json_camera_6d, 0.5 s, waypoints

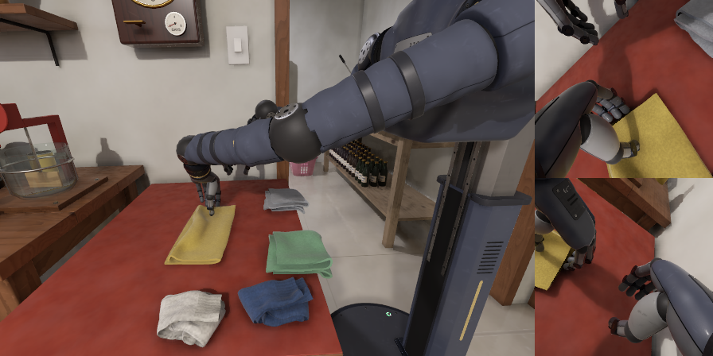R -103 -24 840, 3 94 35, -99 -2 12, 42, tips 15 18 124, 21 75 125, 4 75 125, -12 76 122, -28 77 110. L -165 90 751, 2 96 28, 0 28 -96, 43, tips 15 -18 124, 21 -75 126, 4 -75 125, -13 -77 121, -28 -78 109. Base. Camera 1161, -3 -94 -35
{"right": {"position": [-0.103, -0.024, 0.840], "rotation": [-0.118, 0.349, -0.930, -0.993, -0.018, 0.119], "gripper": 0.042, "thumb": [0.015, 0.018, 0.124], "index": [0.021, 0.075, 0.125], "middle": [0.004, 0.075, 0.125], "ring": [-0.012, 0.076, 0.122], "little": [-0.028, 0.077, 0.110]}, "left": {"position": [-0.165, 0.090, 0.751], "rotation": [1.000, -0.022, -0.004, 0.003, 0.280, -0.960], "gripper": 0.043, "thumb": [0.015, -0.018, 0.124], "index": [0.021, -0.075, 0.126], "middle": [0.004, -0.075, 0.125], "ring": [-0.013, -0.077, 0.121], "little": [-0.028, -0.078, 0.109]}, "base": [0.000, 0.000, 0.000]}

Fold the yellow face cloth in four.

{"right": {"position": [-0.103, -0.024, 0.840], "rotation": [-0.118, 0.349, -0.930, -0.993, -0.018, 0.119], "gripper": 0.042, "thumb": [0.015, 0.018, 0.124], "index": [0.021, 0.075, 0.125], "middle": [0.004, 0.075, 0.125], "ring": [-0.012, 0.076, 0.122], "little": [-0.028, 0.078, 0.110]}, "left": {"position": [-0.164, 0.095, 0.752], "rotation": [1.000, -0.021, -0.003, 0.003, 0.289, -0.957], "gripper": 0.042, "thumb": [0.015, -0.018, 0.124], "index": [0.021, -0.075, 0.126], "middle": [0.004, -0.075, 0.125], "ring": [-0.013, -0.076, 0.121], "little": [-0.028, -0.078, 0.109]}, "base": [0.000, 0.000, 0.000]}
